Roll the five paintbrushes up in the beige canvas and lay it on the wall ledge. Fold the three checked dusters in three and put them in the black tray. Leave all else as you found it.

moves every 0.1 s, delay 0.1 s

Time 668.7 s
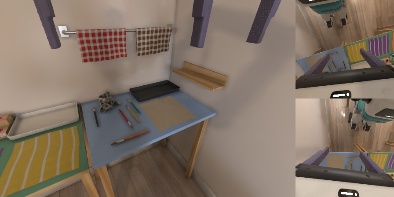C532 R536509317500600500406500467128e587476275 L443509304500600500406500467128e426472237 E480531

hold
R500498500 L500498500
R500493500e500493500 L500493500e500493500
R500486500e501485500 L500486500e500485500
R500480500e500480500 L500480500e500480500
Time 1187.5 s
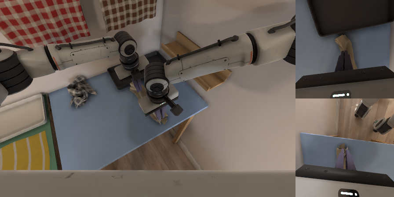C556 R513628315513599507412515454007e573530305 L489627352511599510589485544002e421549303 E500556

R506494503501499497500 L506492504502498497500
R506494503502499497500 L506491504502497497500
R506495503502499497500 L505491503502497497500
R507496503 L505492502502498498500
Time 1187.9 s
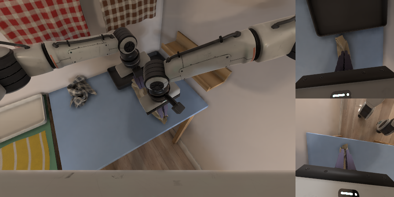C556 R516626316517598510414520453007e573528305 L492623354515598514586480547002e420548303 E500556

R506496503501499498500 L505492503502499498500
R506497503501499497500 L505492503502499498500
R506498503502499497500 L504492502501499498500
R506498503502499497500 L504492502501499497500
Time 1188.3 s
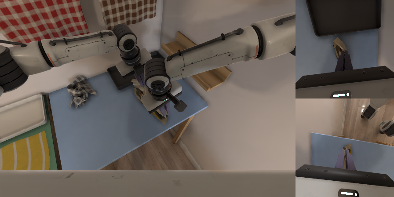C556 R519624318521597512415524452007e573527305 L494620355517597517585477548002e419547303 E500556

R506497503 L504492503502499497500
R506497503501499498500 L503492503502499498500e497494500
R506498503502499498500 L503492502502499498500
R505499502502499498500 L503493502502499498500
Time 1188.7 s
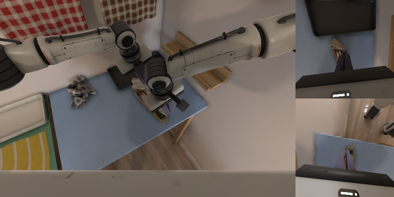C556 R522623319524596514417528451007e573525305 L495616356521596520583472548002e418546303 E500556

R505499502501500498500 L503495502
R504499502500500498500 L503496501501499499500
L502497500
hold
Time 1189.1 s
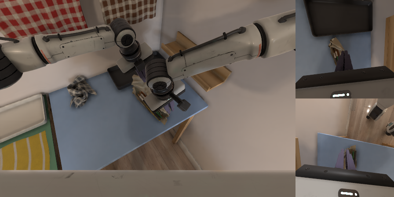C556 R523623320526595515418530451007e573525305 L497614357522595522582470549002e418545303 E500556

R500499500
Re498497500
R500500500
hold
